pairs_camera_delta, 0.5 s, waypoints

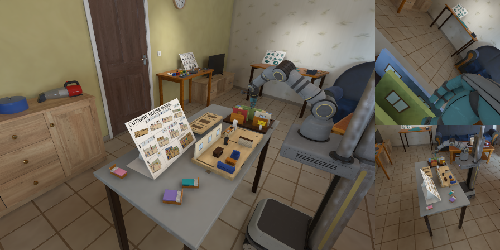R 501 -144 1458, -2 89 46, 58 -36 73, 24, tips 13 21 105, 20 58 106, 6 58 106. Base. Camera 637, 2 -89 -46

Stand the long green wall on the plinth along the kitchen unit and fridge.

position x=-1 y=+33 z=+17 rotation rx=+0.0 ry=+0.0 rz=+0.0 grip=-1 thumb thumb_x=+0 thumb_y=+0 thumb_z=+0 index index_x=+0 index_y=+0 index_z=+0 middle middle_x=+0 middle_y=+0 middle_z=+0 | base forward=+0 left=-1 turn_left=+0.0
